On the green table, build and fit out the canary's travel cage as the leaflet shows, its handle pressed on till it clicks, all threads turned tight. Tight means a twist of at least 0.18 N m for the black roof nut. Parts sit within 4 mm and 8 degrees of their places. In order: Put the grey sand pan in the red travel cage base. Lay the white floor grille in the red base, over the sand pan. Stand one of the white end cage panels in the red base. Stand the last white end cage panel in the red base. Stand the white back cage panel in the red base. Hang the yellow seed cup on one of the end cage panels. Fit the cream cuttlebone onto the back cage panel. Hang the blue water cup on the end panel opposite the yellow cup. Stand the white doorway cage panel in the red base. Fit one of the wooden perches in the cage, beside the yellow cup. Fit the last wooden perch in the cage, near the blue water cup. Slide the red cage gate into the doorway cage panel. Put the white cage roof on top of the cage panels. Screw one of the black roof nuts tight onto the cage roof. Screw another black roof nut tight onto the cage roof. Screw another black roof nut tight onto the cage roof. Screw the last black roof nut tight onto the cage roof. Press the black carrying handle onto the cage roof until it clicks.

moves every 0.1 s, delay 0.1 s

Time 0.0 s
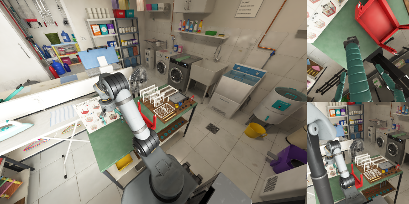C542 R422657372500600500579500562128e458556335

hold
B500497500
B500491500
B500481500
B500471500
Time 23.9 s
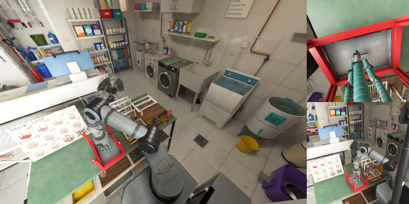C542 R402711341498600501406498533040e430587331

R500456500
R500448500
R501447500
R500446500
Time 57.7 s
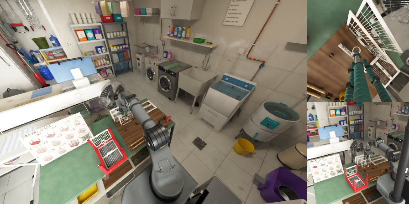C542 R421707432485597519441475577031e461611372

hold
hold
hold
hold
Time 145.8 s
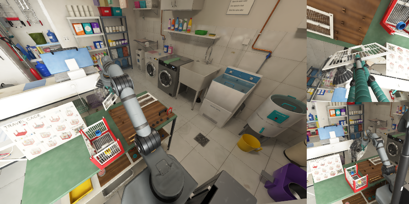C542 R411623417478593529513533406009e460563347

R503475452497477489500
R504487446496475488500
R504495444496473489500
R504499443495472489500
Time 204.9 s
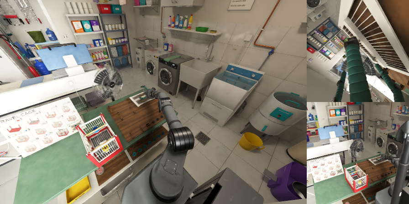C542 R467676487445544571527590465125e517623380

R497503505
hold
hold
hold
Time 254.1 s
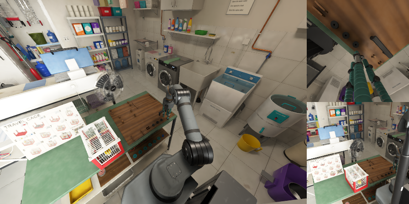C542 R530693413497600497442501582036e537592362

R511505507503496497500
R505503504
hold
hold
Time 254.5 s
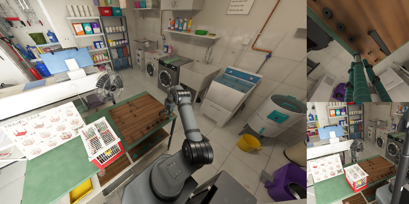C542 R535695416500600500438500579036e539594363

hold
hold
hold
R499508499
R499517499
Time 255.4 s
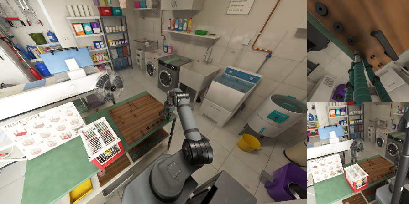C542 R534704415500600500438500579036e538599365

hold
hold
hold
hold
R500500500500499500464
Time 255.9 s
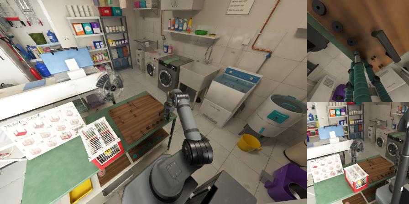C542 R534705415500600500438500579036e538600365

hold
R500500500500500500500
hold
hold
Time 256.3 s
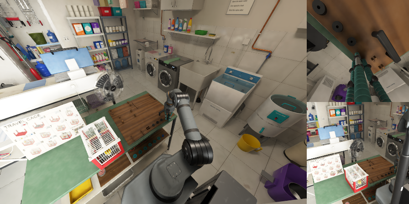C542 R534705415500600500438500578024e538600365

hold
hold
hold
hold
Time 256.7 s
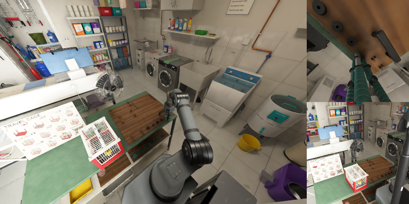C542 R534705415500600500438500578023e538600365

hold
R499493499
R496484497500499500500
R488476490500497500500e493474493
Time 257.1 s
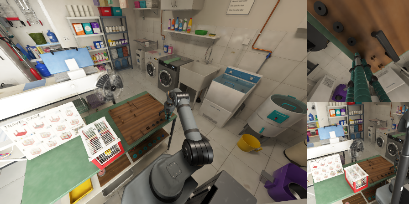C542 R534703415500600500438500578023e538600364

R479472482500495500500e488465488
R470473475499492500500e483463485
R465477470499491500500e479465486
R463480468499490500500e478467483
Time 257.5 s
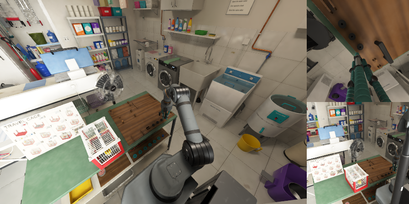C542 R524692407500600501431499572023e534586359

R462479468499490500500e479472480
R463479468498490500500e481478479
R463479468499491500500e482481477
R463480468499491500500
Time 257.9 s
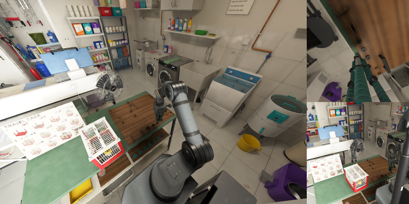C542 R508683393500600501421499561023e525573350

R463480468499490500500
R462480468499490500500
R462479468499490500500
R463479468498490500500
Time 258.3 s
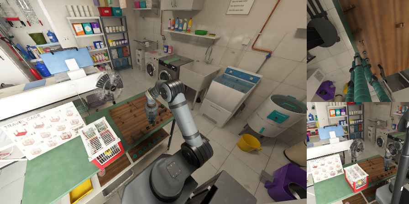C542 R492674379500600501413499550023e517565340

R463480468499491500500
R462480469499491500500
R462480469499490500500e486494482
R463480468499490500500
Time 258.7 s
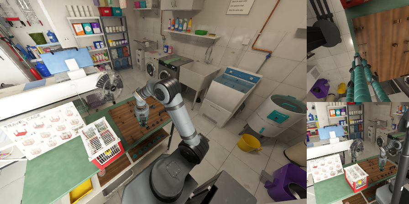C542 R475665365500600501407500536023e511559331

R463480468499491500500
R463479469499490501500
R462480470499490500500
R463480469500491500500
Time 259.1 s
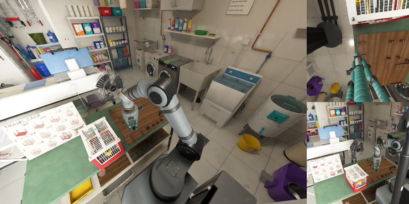C542 R459656351500600500402500522023e505556324

R463480468500491500500
R465481470500491500500
R468484473499492500500
R476489481499494500500
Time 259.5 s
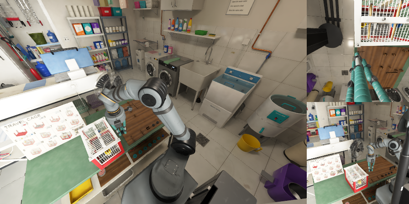C542 R444647338500600501400500509023e497554320

R485493488499496501500
R492496493500497501500
R496498496
R498499498
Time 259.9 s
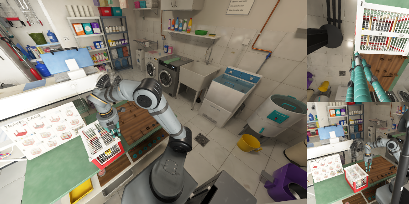C542 R437644333500600500400500503023e492554318

hold
hold
hold
hold
R500508500
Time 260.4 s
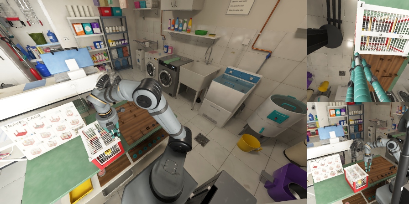C542 R437644333500600500400500503023e492554318

R500516500e496508500
R500519500e498509499
R500517500
R501512500
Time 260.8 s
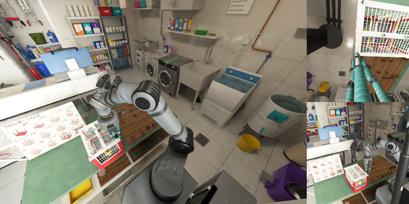C542 R437650333500600500400500503023e491556318

R500507500
R500503500
hold
hold
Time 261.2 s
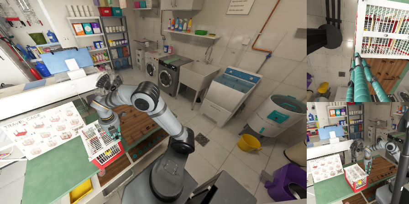C542 R437653333500600500400500503023e490557318

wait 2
R500503500
R500506500
R500507500
R500505500
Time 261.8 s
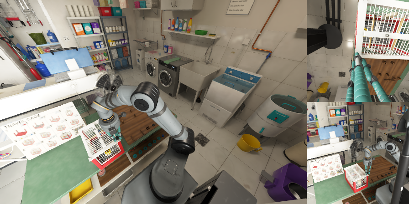C542 R437655333500600500400500503023e490558318

hold
hold
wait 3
R500503500
R500505500
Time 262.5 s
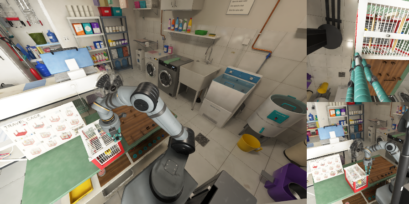C542 R437656333500600500400500503023e489558318

R500505500
R500504500
hold
hold
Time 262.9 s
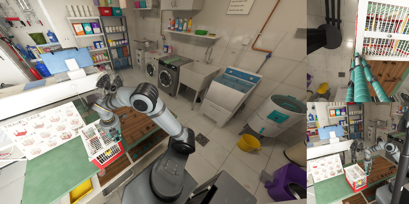C542 R437658333500600500400500503023e489559319

R500501500500523500500
R500501500500547500500
R500501500500556500500
R500501500500556500500e502507497
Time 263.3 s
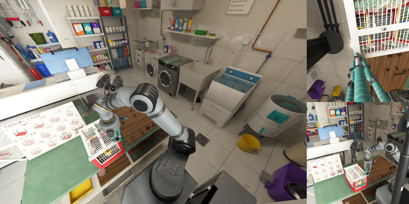C542 R437658333500600500407500536023e489559319

R501501500500556500500
R501501500500556500500
R501501500500556500500
R501501500500556500500
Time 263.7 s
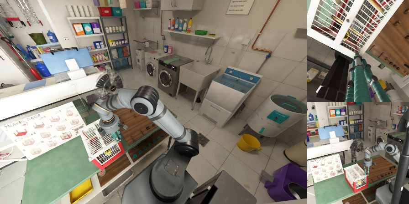C542 R437658333500600500464500593023e489562318

R501501500500556500500e502508497
R501501500500556500500
R501501499500557500500
R501501499500557500500
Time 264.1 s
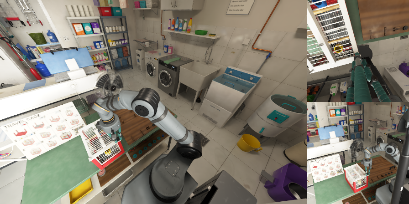C542 R437657333500600500545500589023e490564317

R501501499500556500500
R501501499500556500500
R501501499500556500500e500498500
R501501499500556500500
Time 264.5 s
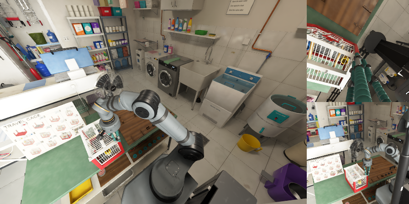C542 R437658333500600500596500526023e491565316

R501501499500556500500
R501501499500556500500e500501500
R501501499500556500500
R501501499500556500500e499499500
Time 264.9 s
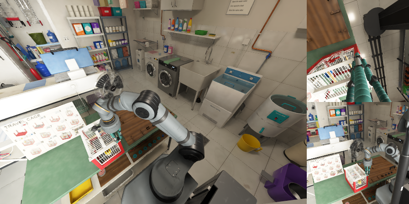C542 R437658333500600500584500446023e490565316

R501501499500556500500
R500501499500556500500e499499500
R500500499500556500500
R500500499500553500500
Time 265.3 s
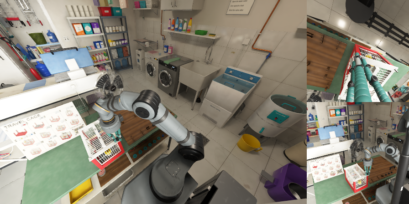C542 R437658333500600500516500401023e490565316

R500500499500533500500
hold
hold
R500500499500500500500
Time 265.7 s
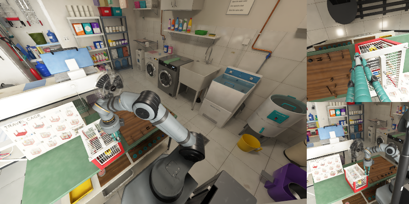C542 R437658333500600500466500406023e491565316

hold
R500500499500500500510
R500500499500500500508
hold
hold
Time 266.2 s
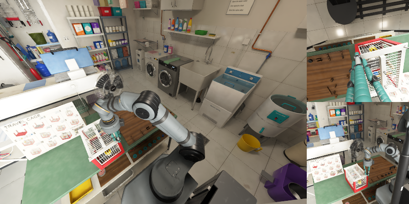C542 R437658333500600500466500406030e491565316

R500500501500496500500
R500500501500477500500
R500500500500456500500
R500500500500446500500
